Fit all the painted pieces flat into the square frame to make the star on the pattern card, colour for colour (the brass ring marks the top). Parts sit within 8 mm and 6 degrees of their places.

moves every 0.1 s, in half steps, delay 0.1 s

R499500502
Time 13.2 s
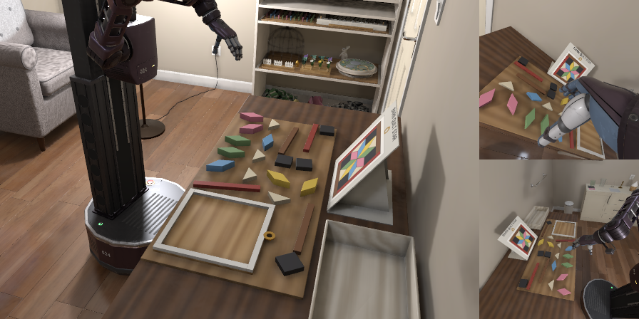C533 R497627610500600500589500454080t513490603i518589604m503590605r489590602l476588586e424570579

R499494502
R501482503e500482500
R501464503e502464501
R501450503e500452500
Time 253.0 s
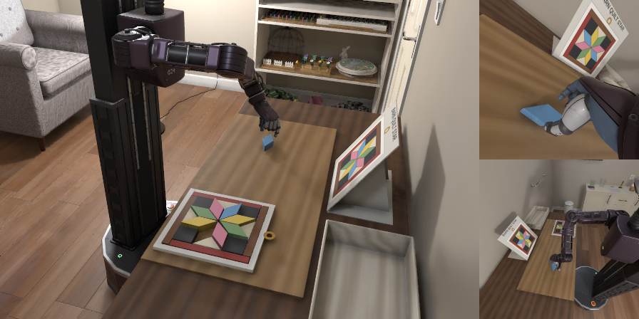C533 R537693593500600500576500436031t513509604i512569606m506537562r492534555l482533550e501614553

hold
hold
R501508503498498499500
R502518501e499522502
R502528501e497532497
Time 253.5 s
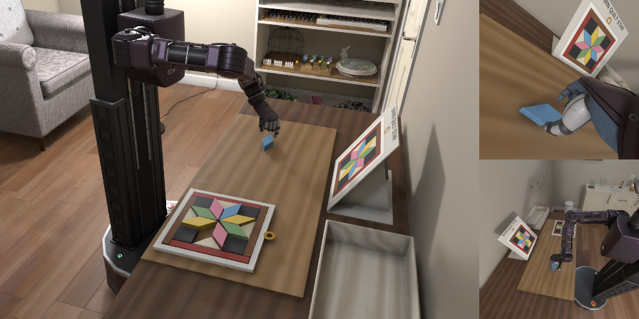C533 R537694593500600500577500436031t513509604i512569606m506537562r492534555l482533550e501615553

R500532500e497534501
R497526501e497526501
R497518501t500505500i500495500e497518497
R497512501
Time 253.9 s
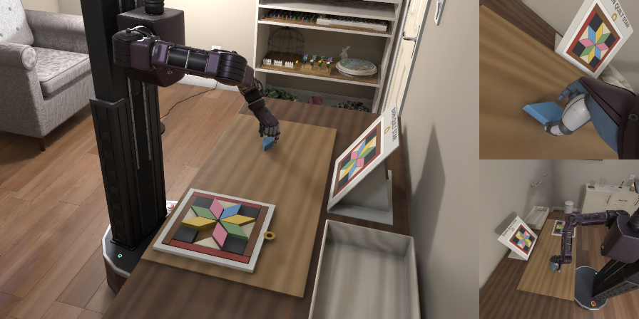C533 R537700593500600499577500436031t513509604i512569606m506537562r492534555l482533550e501621553

R499508502t500505500i500495500
R499504502t500504500i500494500
Rt500504500i500494500
Rt500501500i500499500
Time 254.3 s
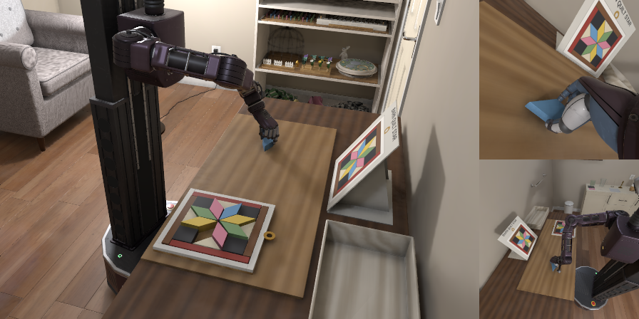C533 R537701593500600499577500436023t513514604i512563606m506537562r492534555l482533550e501622553

Rt500504500i500495499
Ri501495499m500500498r500500498l500501498
Rt500505499i501494499m500500497
Rr500500497
R499496502t500505499m500500497l500500498
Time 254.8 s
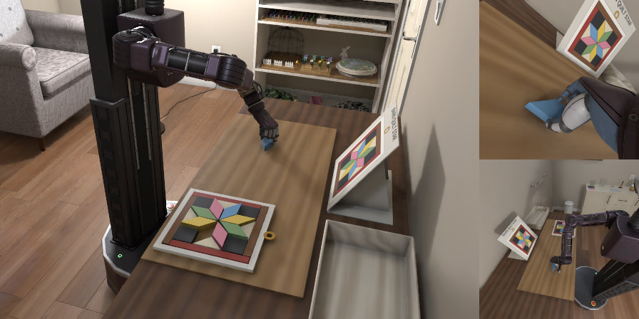C533 R537701593500600500577500436022t512514604i513562605m506537559r492534553l482533548e501622553

R499488502r500501498
R500478500e502480496
R500472500e503470499
R496454494e502452495
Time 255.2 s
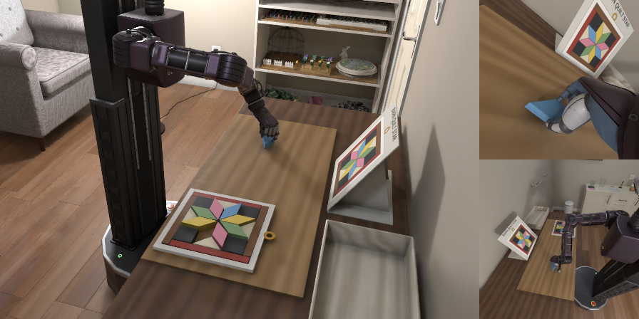C533 R537698593500600500577500436022t512514604i513562605m506537557r492535551l482533546e501619553

R489430480500502500500
R479426453499504502500
R469444424499506502500e481432436
R461470403500508500500e472444426
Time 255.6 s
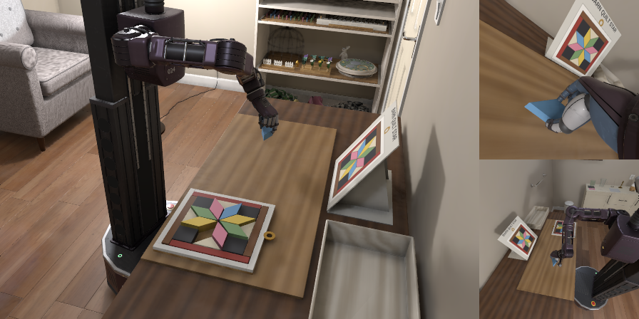C533 R534685584500600499576500434022t512514604i513562605m506537557r492535551l482533546e499605545

R457488397500510500500e469446433
R458496395499510502500e465458431
R457498397499510502500e459472426
R457500397499508502500e451484420
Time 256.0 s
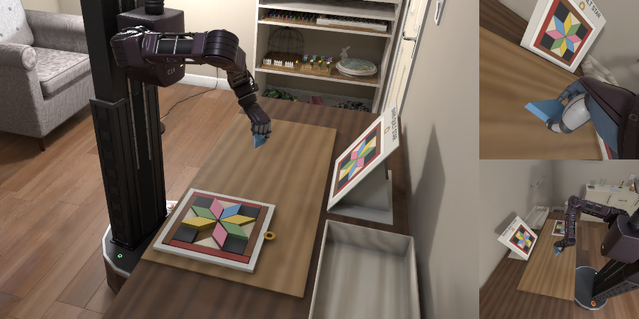C533 R526683563500600500571500430022t512514604i513562605m506537557r492535551l482533546e492597530

R458500395497508501500e444486420
R457500397498510499500e443486428
R459498398498510499500t501505500e435490426
R458498400499510502500e423498423
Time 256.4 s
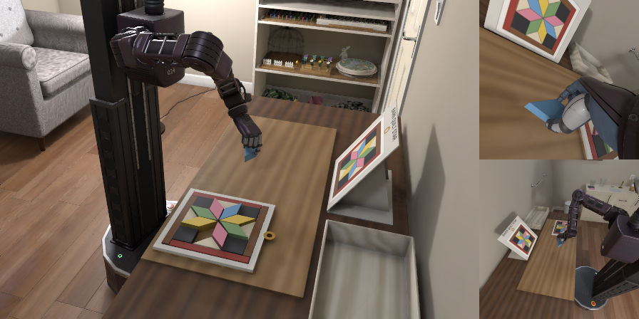C533 R517683541500600499566499425022t512514604i513562605m506537557r492535551l482533546e480594514

R458500400499508502500e418500430
R459500398498508499500e407506429
R458498400498508499500e394522430
R458498400498510499500e379542432
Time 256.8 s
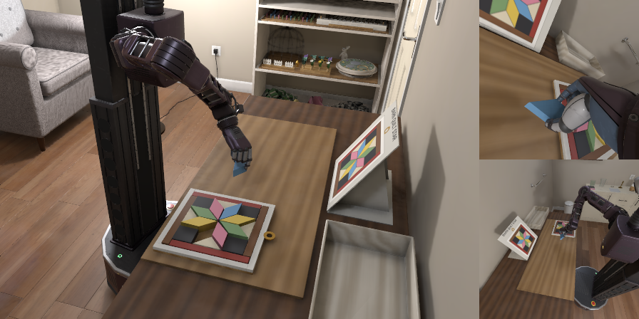C533 R509683520500600499562499422022t513514605i513562605m506537557r492535551l482533546e461596499

R456500399500510500500e374550445
R457500397499510502500e374552458
R459498398498508499500e379550471
R459498398498508499500e393546484
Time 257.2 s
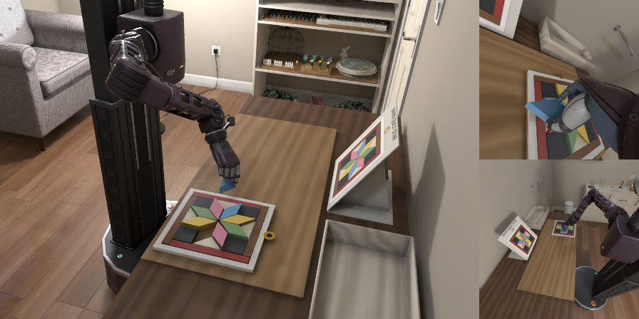C533 R501683498500600499557499418022t513514605i513562605m506537557r492535551l482533546e436606489

R459498398498510499500e405536492
R457502397498510499500
R458508400498508499500
R464518411498508499500
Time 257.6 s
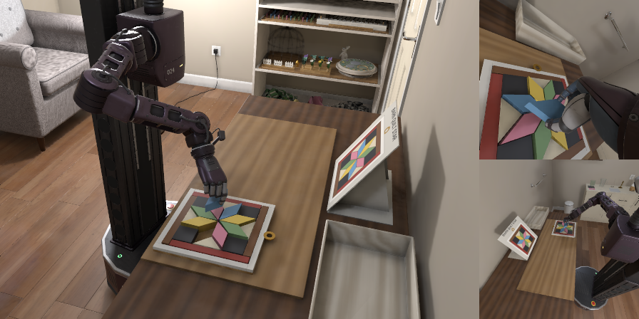C533 R492684477500600499552499414022t513514605i513562605m506537557r492535551l482533546e419611488

R471528429
R481530454498504499500
R491526476
R497516492500502500500
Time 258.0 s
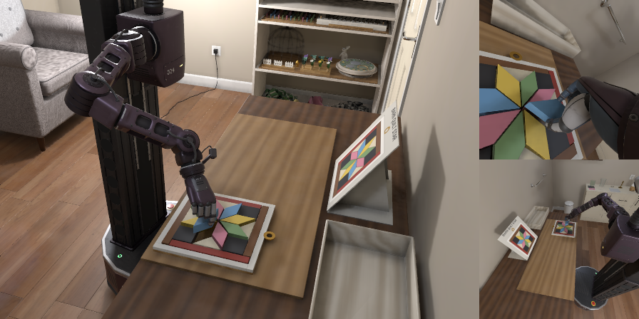C533 R488690466500600498549498413022t513514605i513562605m506537557r492535551l482533546e417613488

R499508502
hold
hold
hold
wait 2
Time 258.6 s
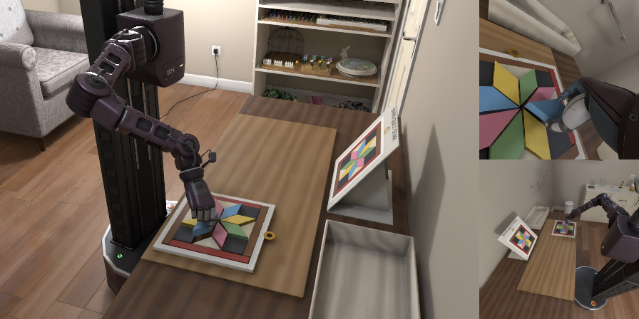C533 R488691466500600498549499413022t513514605i513562605m506537557r492535551l482533546e417614488

R501498503
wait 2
R499502497
R496506494499502502500
R495510496
R498512499500500500500
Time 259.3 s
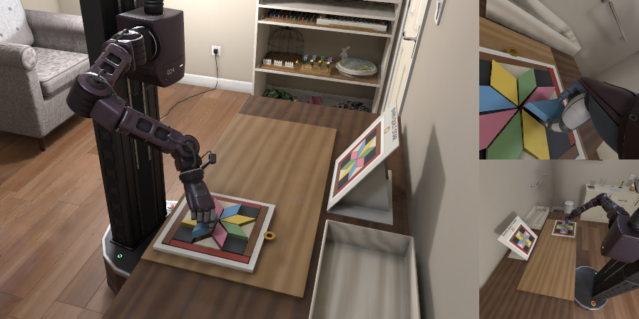C533 R487692465499600498548499412022t513514605i513562605m506537557r492535551l482533546e418614488

R499512502
R501508503
R505504509
R509500513
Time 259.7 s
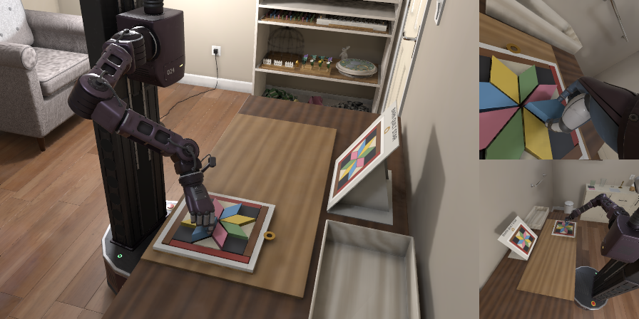C533 R488694465499600498548499412022t513514605i513562605m506537557r492535551l482533546e419615488

R509500515
R506498511
R502498505
R498498499
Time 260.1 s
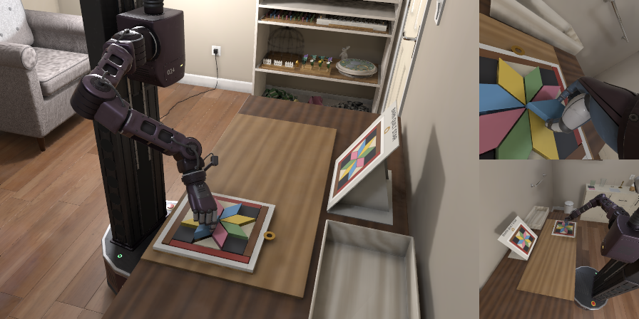C533 R489694467499600498548499412022t513514605i513562605m506537557r492535551l482533546e420615488

hold
hold
hold
R498500499500502500500
R495500496
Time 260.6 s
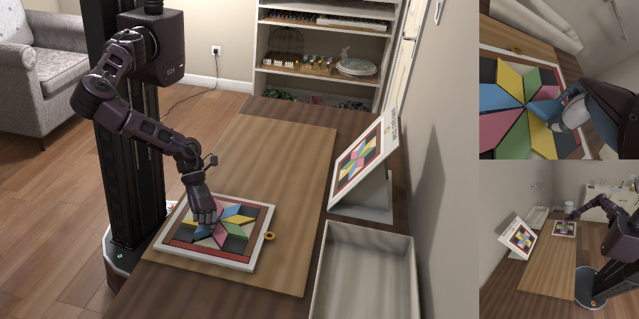C533 R488694466499600498548499412022t513514605i513562605m506537557r492535551l482533546e419615488

R495504498
R497508501
R499510502
R502508501
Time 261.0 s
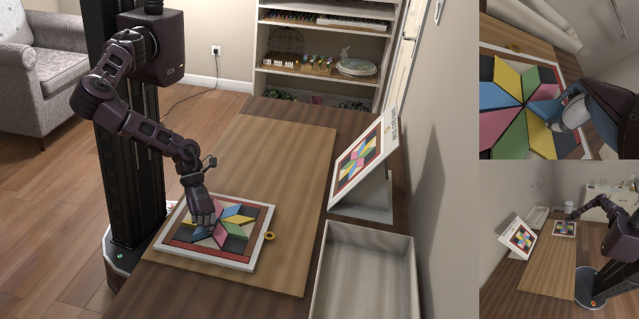C533 R488696466499600499547499412022t513514605i513562605m506537557r492535551l482533546e419615488

hold
R499502502
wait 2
Rt501503500i500498500
Rt499500500i500499500
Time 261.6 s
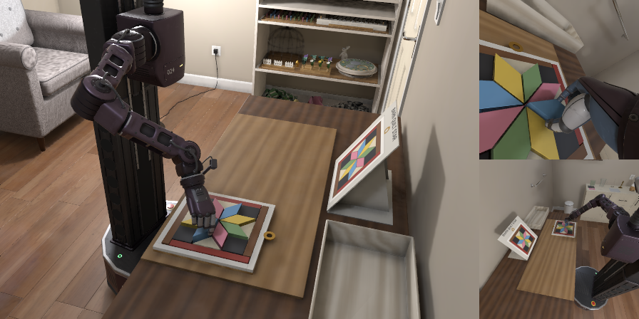C533 R488696466499600499547499412022t513514605i513562605m506537557r492535551l482533546e420616488

Rt500498500i500502500
Rt500496500i500504500
Rt500496500
hold
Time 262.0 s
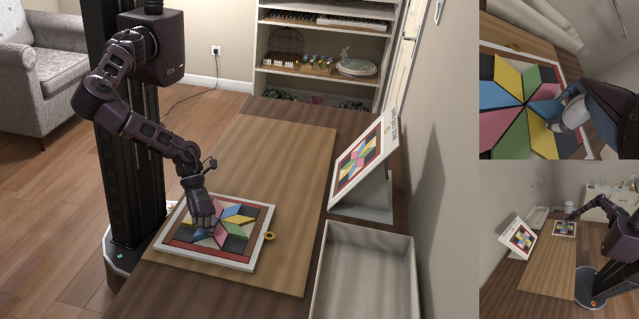C533 R488696465499600499547499412025t513513605i513565606m506537557r492535551l482533546e420616488

Rt500496500
Rt500496500
R498496504t500496500
R498484504t500496500
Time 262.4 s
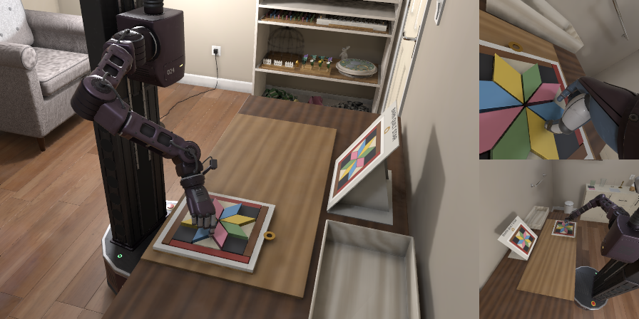C533 R488697465499600499547499412028t513511604i513566606m506537557r492535551l482533546e420616488

R501468503t500499500i500501500m500500501r500500501l500500501
R500458504t500502500m500500503r500500502
R498444510t500498500i500506500m500500504r500499503l501499502
R493428516l501499502
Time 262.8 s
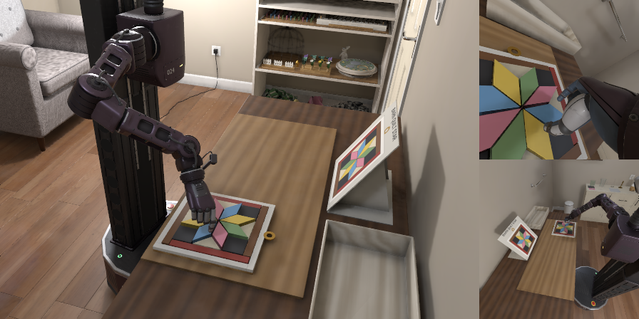C533 R488690466499600498547499412030t513509605i513567606m506537559r492534552l482533547e416613489

R488418527t500494500i500507500r500500502l500500501
R483418536m500500501l500500501
R482430536t500496500i500504500r500500501l500500501
R487450529
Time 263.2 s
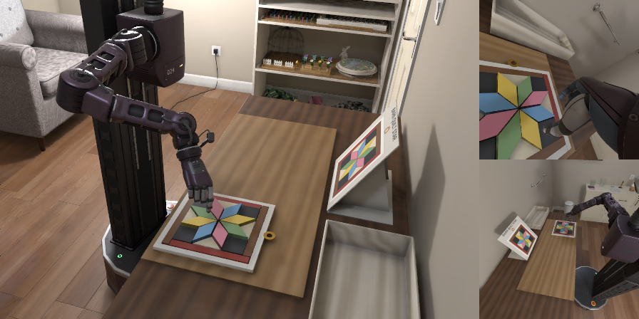C533 R485674471500600498547498412039t513504605i513574606m506537562r492534555l482533549e407611490

R491470520
hold
R500496504
hold
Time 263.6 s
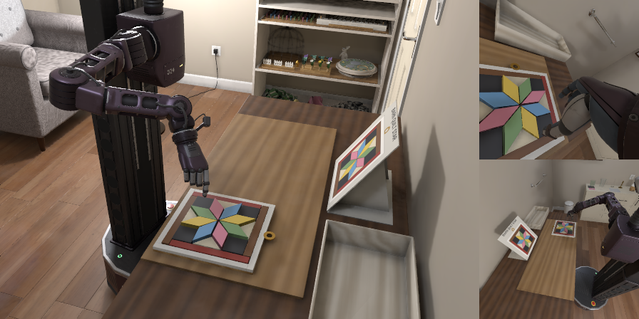C533 R483669475499600498547499412041t512503605i513576606m506537562r492534555l482532550e405611490

hold
hold
hold
hold
